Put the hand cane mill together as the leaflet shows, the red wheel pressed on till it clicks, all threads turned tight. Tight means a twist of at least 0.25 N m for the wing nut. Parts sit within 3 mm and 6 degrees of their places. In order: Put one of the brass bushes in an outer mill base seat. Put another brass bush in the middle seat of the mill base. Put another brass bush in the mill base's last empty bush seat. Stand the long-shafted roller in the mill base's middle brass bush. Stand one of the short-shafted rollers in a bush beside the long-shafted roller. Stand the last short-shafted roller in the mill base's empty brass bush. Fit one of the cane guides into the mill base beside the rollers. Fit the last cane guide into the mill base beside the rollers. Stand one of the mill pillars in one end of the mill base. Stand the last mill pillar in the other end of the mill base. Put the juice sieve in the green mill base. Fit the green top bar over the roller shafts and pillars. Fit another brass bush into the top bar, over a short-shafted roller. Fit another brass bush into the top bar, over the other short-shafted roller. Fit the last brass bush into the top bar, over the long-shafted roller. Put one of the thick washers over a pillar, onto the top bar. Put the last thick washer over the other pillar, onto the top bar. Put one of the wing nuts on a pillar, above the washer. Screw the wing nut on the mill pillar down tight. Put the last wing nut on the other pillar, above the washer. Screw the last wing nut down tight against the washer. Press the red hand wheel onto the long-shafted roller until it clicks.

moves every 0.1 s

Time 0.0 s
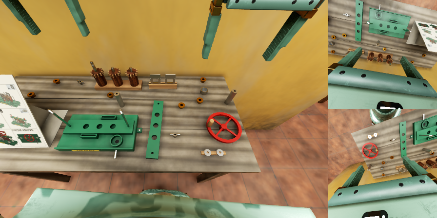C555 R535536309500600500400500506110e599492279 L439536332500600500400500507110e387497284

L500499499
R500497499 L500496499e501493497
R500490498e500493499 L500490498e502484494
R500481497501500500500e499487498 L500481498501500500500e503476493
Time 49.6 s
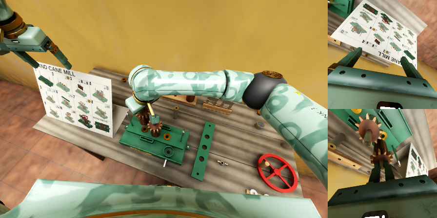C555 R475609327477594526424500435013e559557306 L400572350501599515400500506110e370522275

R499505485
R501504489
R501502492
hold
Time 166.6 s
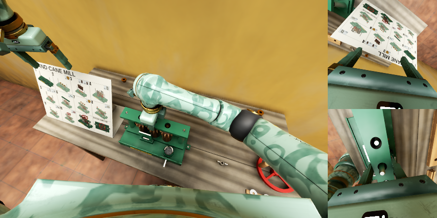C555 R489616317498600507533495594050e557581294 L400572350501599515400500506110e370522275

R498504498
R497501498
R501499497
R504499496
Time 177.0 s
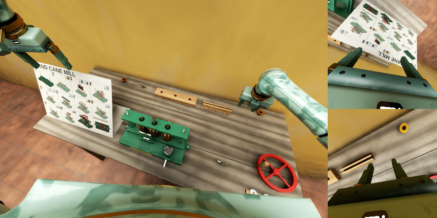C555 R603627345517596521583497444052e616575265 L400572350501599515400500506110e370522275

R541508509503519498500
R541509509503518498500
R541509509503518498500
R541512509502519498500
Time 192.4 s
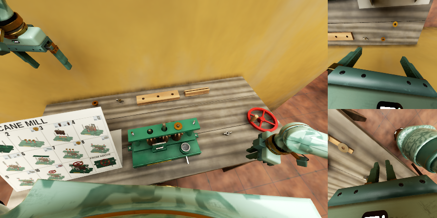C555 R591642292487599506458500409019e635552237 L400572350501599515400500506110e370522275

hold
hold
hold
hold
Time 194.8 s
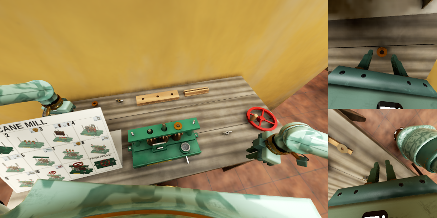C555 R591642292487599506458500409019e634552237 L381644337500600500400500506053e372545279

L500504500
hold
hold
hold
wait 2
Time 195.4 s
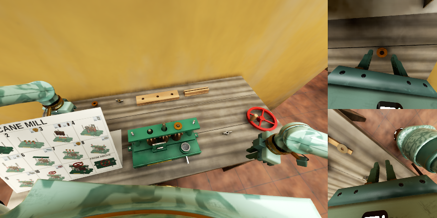C555 R591642292487599506458500409019e634552237 L381645337500600500400500506053e372546280

L501506501500500501494
L501512503500499501500
L501513502
L501511501
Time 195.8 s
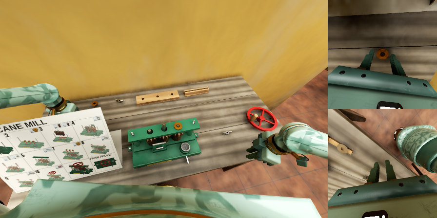C555 R591642292487599506458500409019e634552236 L381649338500600500400500505047e374548282

L500506500
hold
hold
L500499499500500500460
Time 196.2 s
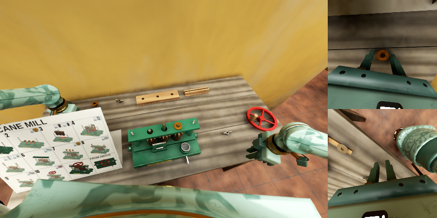C555 R591642292487599506458500409019e634552237 L382650338500600500400500505044e374549283

L500499500500500500460
L500500500500500500468
hold
L500498499
L500490499
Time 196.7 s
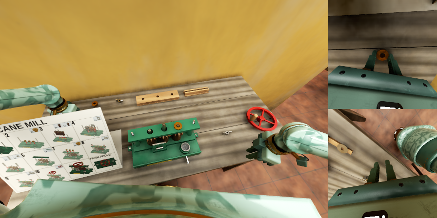C555 R591642292487599506458500409019e634552237 L382650338500600500400500505032e374549282

L501480500e495487496
L504466500
L509455501
L517452502
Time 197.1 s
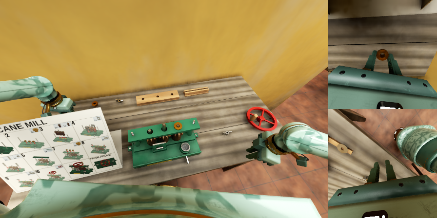C555 R591642292487599506458500409019e634552237 L383637338499600500400499505032e371542279

L526455503
L535462503
L543470504
L548477504e510488517
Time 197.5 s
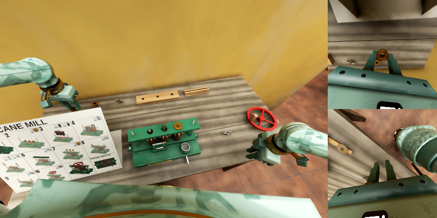C555 R591642292487599506458500409019e634552237 L398620339499600500400499505032e370536279

L550482503e512488519
L551485500e514490520
L551486496e515492520
L551485492e515489518
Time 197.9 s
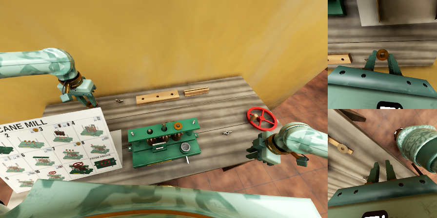C555 R591642292487599506458500409019e634552237 L419613339499600500400499505032e377532287

L550486488
L549486486
L548487483
L548487481500500499500
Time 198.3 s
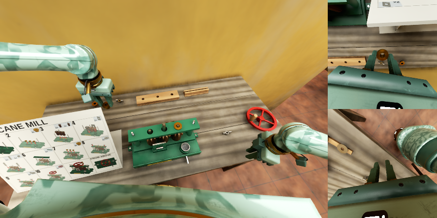C555 R591642292487599506458500409019e634553237 L441608333499600500400499505032e385527296

L547488478
L546488476
L545488474
L545489473
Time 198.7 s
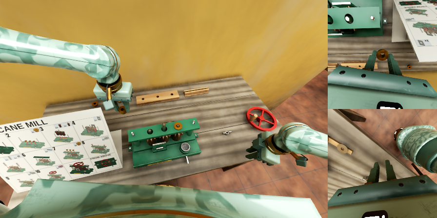C555 R591642292487599506458500409019e634553237 L460603322499600500400499505032e396522304

L545490473
L544495473
L542500474500500499500
L533509479
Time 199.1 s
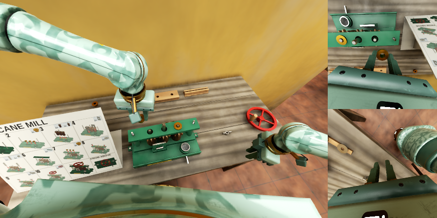C555 R591642292487599506458500409019e634553237 L479601311499600500400499505032e413518311

L521516486
L510517494
L503512499
L500507500
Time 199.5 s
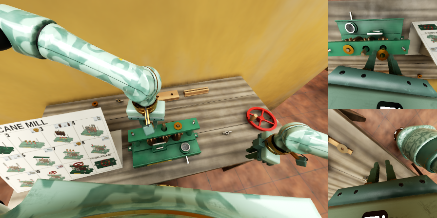C555 R591642292487599506458500409019e634553237 L485607307500600499400500505032e420522314

L499504500
hold
hold
hold
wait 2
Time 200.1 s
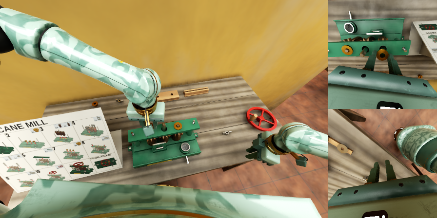C555 R591642292487599506458500409019e634553237 L485609307500600500400500505032e420523314

L499502498501500500500
L499504496502500500500
L499506497
L499507499
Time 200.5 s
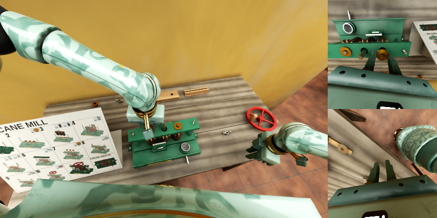C555 R591642292487599506458500409019e634553237 L485611306500600501400500505032e420524314

L500508499
L500508500
L500508500
L500508499
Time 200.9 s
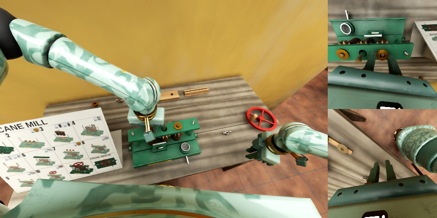C555 R591642292487599506458500409019e634553237 L485615306500600501400500505032e421527315

L500507500
L500506500
L500504499
hold
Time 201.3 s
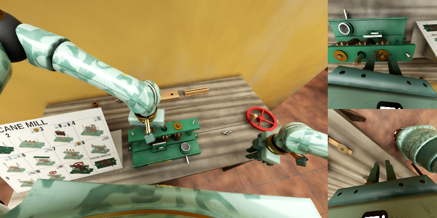C555 R591642292487599506458500409019e634553237 L485617306500600501400500505032e421529315

hold
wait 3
L500500499500500500514
hold
hold
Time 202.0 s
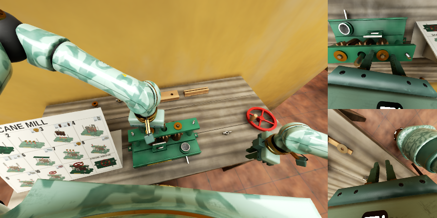C555 R591642292487599506458500409019e634553237 L485617306500600501400500505046e421529315

L500499500
L499498500
L498489501
L494481504501501500500
L480478513501504500500
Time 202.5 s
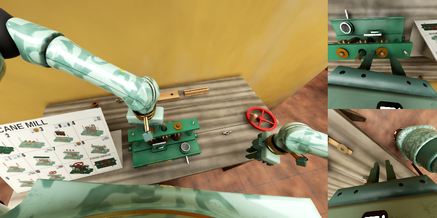C555 R591642292487599506458500409019e634553237 L484614307500600502400500505046e419525314

L466480523501506500506
L457486529502507499500
L454492531502508499500
L454497531502508500500
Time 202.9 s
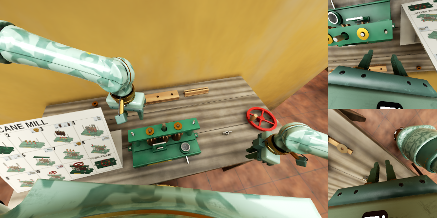C555 R591642292486599506458500409019e634553237 L467606319502600504401501516052e400523306

L454499531503508500500
L454501531503508500500
L454501531502508500500
L453501532502508500500
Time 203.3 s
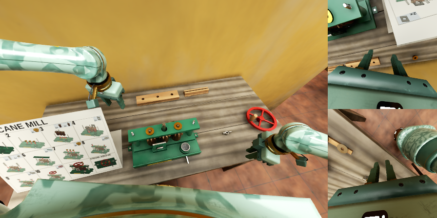C555 R591642292486599506458500409019e634553237 L447606333504600507404501528052e385527296

L454500532503508500500
L455500531503508500500
L454501531503508500500
L454503531503508500500
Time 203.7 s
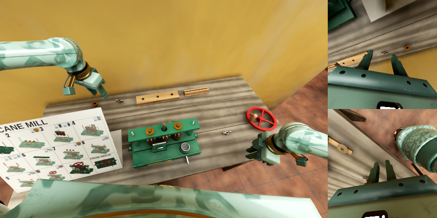C555 R591642292486599506458500409019e634553237 L430606345505599510408501538052e378531289

L455506531502508500500
L457512530502507500500
L460520528503507500500
L465530524503507500500
